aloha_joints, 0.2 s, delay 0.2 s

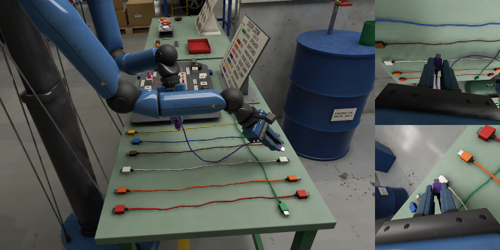R joints -6 20 70 -8 -48 -135, 701 -171 74, 67 -3 -74, -44 -82 -37, 18. L joints -39 -1 112 13 -91 -52, 374 -87 120, 12 -40 -91, 99 -3 15, 18. Torso joints 801. Base. Camera 460 -872 634, -5 82 -56, 100 3 -4
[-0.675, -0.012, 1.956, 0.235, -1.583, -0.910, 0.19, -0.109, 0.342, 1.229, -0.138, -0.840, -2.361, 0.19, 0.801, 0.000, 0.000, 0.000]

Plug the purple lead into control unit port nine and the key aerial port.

[-0.653, 0.117, 1.864, 0.138, -1.670, -1.013, 0.00, -0.090, 0.445, 1.206, -0.106, -1.121, -2.060, 0.00, 0.801, 0.000, 0.000, 0.000]
